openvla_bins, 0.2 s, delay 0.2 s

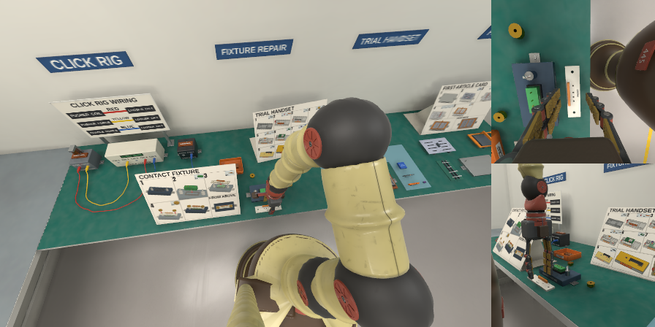R 118 210 907, 0 50 86, 14 86 -50, 56. Base. Camera 939, 0 -50 -87

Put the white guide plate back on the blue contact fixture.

128 132 134 128 128 128 89 128 128 128
